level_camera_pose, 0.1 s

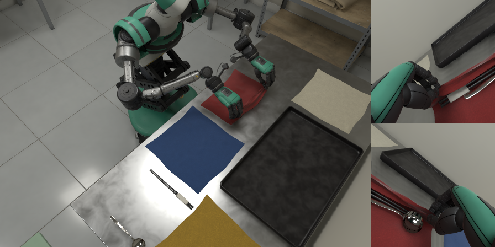R 219 994 748, 27 93 -25, 68 -37 -63, 0, tips 15 43 122, 18 57 125, 3 56 124, -13 51 122, -28 53 109. L 372 993 911, 27 92 -27, -67 38 63, 0, tips 18 -48 121, 25 -59 126, 5 -53 124, -12 -50 122, -28 -53 110. Base. Camera 1042, 0 82 57, 100 0 0
R555748437527593475568463437000t500500500i500500500m500500500r500500500l500500500 L593748478527592473433538563000t500500500i500500500m500500500r500500500l500500500 B500500500

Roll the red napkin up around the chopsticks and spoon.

Rt504527486i501481492m501492496 Lt501476486i495521491m500506497
